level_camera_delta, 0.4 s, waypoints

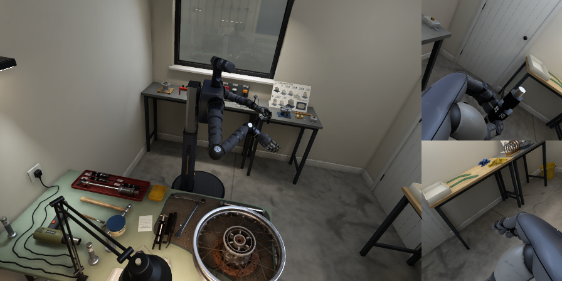R 529 852 1359, 74 57 36, 44 0 -90, 96, tips 15 -12 123, 21 106 124, 4 106 125, -13 107 122, -28 104 102. L 598 872 1811, 41 37 -83, -90 0 -44, 17, tips 15 -31 124, 24 -64 125, 6 -62 124, -10 -42 56, -22 -41 51. Base. Camera 1157, 6 54 84, 99 -11 0

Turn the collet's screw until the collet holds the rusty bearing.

R503502499500500500500t500500500r500500500 L504502498500500500485t504469487i498517494m499514494r500500500l501501500 B549497434
